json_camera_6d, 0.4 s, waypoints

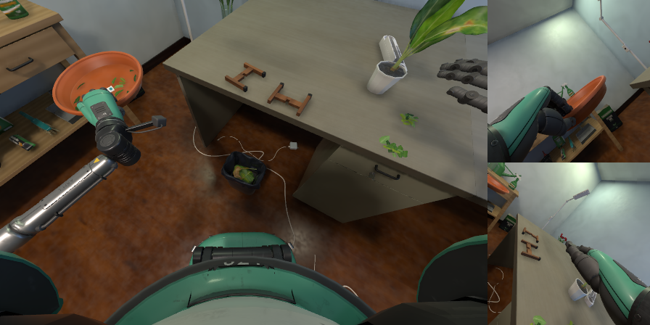R 443 -108 352, -18 -7 98, -41 -90 -14, 22, tips 58 98 79, 23 131 109, 4 141 113, -17 137 105, -39 118 92. L -383 -169 483, -44 -25 86, 37 82 43, 0, tips 16 -41 124, 22 -53 126, 5 -52 125, -12 -57 120, -27 -54 109. Base. Head -1 51. Camera 1202, 1 -46 -89
{"right": {"position": [0.443, -0.108, 0.352], "rotation": [-0.893, 0.431, -0.132, -0.414, -0.900, -0.139], "gripper": 0.022, "thumb": [0.058, 0.098, 0.079], "index": [0.023, 0.131, 0.109], "middle": [0.004, 0.141, 0.113], "ring": [-0.017, 0.137, 0.105], "little": [-0.039, 0.118, 0.092]}, "left": {"position": [-0.383, -0.169, 0.483], "rotation": [0.814, -0.513, 0.273, 0.374, 0.822, 0.429], "gripper": 0.000, "thumb": [0.016, -0.041, 0.124], "index": [0.022, -0.053, 0.126], "middle": [0.005, -0.052, 0.125], "ring": [-0.012, -0.057, 0.120], "little": [-0.027, -0.054, 0.109]}, "base": [0.000, 0.000, 0.000], "head": [-0.024, 0.883]}

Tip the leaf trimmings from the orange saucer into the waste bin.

{"right": {"position": [0.443, -0.108, 0.352], "rotation": [-0.893, 0.431, -0.132, -0.414, -0.900, -0.139], "gripper": 0.000, "thumb": [0.023, 0.047, 0.081], "index": [0.017, 0.049, 0.125], "middle": [0.006, 0.044, 0.079], "ring": [-0.010, 0.040, 0.067], "little": [-0.022, 0.038, 0.063]}, "left": {"position": [-0.383, -0.169, 0.482], "rotation": [0.814, -0.513, 0.273, 0.371, 0.821, 0.434], "gripper": 0.000, "thumb": [0.018, -0.079, 0.102], "index": [0.018, -0.026, 0.111], "middle": [0.005, -0.038, 0.117], "ring": [-0.012, -0.053, 0.119], "little": [-0.027, -0.053, 0.108]}, "base": [0.000, 0.000, 0.000], "head": [-0.024, 0.882]}
